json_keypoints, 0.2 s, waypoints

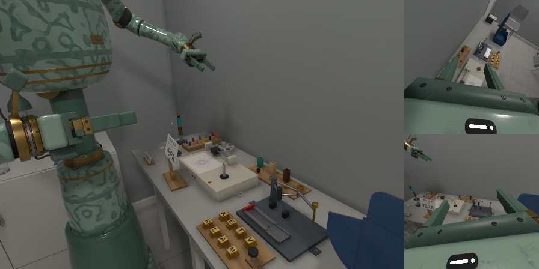R 300 -257 426, 65 76 -8, 75 -61 25, 110. L 381 412 452, 67 -52 -54, -57 -82 8, 60. Base. Camera 531 -645 543, -17 92 -35, 98 15 -8
{"right": {"points": [222.1, -348.0, 435.5, 250.9, -217.1, 409.8, 348.4, -296.7, 442.4]}, "left": {"points": [300.9, 473.7, 516.4, 357.8, 378.8, 455.1, 403.8, 444.3, 448.9]}, "base": [0.0, 0.0, 0.000]}

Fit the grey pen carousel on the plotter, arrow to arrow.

{"right": {"points": [220.9, -347.1, 436.1, 249.8, -216.2, 410.2, 347.2, -295.8, 443.1]}, "left": {"points": [299.5, 476.1, 515.0, 356.0, 380.3, 454.8, 402.7, 445.3, 448.6]}, "base": [3.8, -2.0, -0.026]}
